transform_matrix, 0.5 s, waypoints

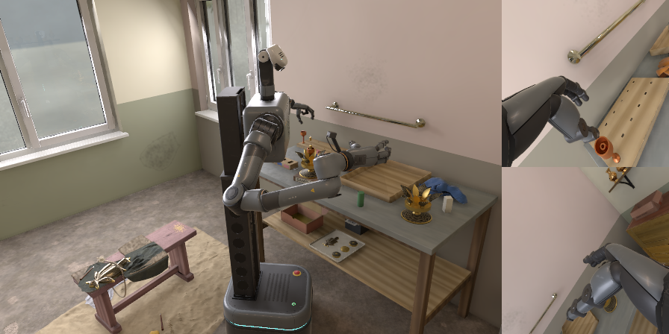R 440 -344 456, 20 98 -6, 98 -20 -2, 96, tips 17 -10 123, 28 100 125, 6 105 125, -18 104 121. L 175 802 192, 31 4 -95, -90 -32 -30, 59, tips 17 -9 124, 27 -84 125, 6 -85 125, -13 -40 66. Base. Camera 294 -1582 933, -19 89 -41, 98 18 -7
right matrix: 0.027 0.980 0.199 0.440 0.057 -0.200 0.978 -0.344 0.998 -0.015 -0.061 0.456; gripper: 0.096; thumb: 0.017 -0.010 0.123; index: 0.028 0.100 0.125; middle: 0.006 0.105 0.125; ring: -0.018 0.104 0.121
left matrix: 0.313 -0.899 0.306 0.175 -0.948 -0.315 0.042 0.802 0.059 -0.303 -0.951 0.192; gripper: 0.059; thumb: 0.017 -0.009 0.124; index: 0.027 -0.084 0.125; middle: 0.006 -0.085 0.125; ring: -0.013 -0.040 0.066
base: 0.000 0.000 0.000

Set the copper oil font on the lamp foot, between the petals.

right matrix: 0.027 0.980 0.199 0.440 0.057 -0.200 0.978 -0.343 0.998 -0.015 -0.062 0.456; thumb: 0.017 -0.011 0.122; index: 0.029 0.104 0.124; ring: -0.018 0.105 0.121
left matrix: 0.332 -0.931 0.155 0.146 -0.943 -0.328 0.052 0.810 0.002 -0.163 -0.987 0.135; ring: -0.013 -0.040 0.067
